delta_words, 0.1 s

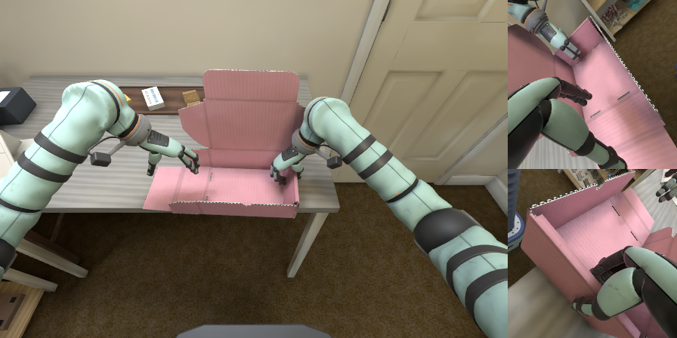R 92 500 354, 23 97 1, -97 23 -5, 18, tips 14 22 105, 18 53 104, 4 53 104. L -186 432 330, -11 99 -1, -98 -11 -18, 81, tips 12 10 103, 17 -90 104, 4 -90 105. Base. Head 0 43. Camera 1334, 0 79 61, 100 0 0

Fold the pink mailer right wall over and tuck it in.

R right 4 down 11 near 1 ccw 1 tipright 6 close 18t503534484i498482493m500491497 L left 46 down 14 away 18 tipnear 1 cw 4 tipleft 4t501500501i500500500m500500500 B500500500
